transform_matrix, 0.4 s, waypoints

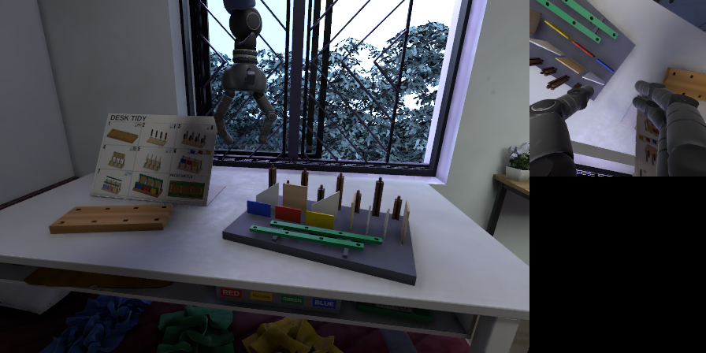R 803 -317 240, -4 2 -100, -53 85 4, 67, tips 0 -52 177, 15 38 178, -15 38 178. Base. Camera 147 -626 367, 89 34 -31, 36 -93 1
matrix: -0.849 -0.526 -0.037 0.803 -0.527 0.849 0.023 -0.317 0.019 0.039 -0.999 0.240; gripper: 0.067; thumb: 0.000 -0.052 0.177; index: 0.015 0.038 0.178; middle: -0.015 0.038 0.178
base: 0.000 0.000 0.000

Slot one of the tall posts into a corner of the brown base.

matrix: -0.736 -0.676 -0.039 0.858 -0.676 0.736 0.017 -0.331 0.017 0.039 -0.999 0.239; gripper: 0.039; thumb: 0.000 -0.033 0.177; index: 0.015 0.026 0.178; middle: -0.015 0.026 0.178
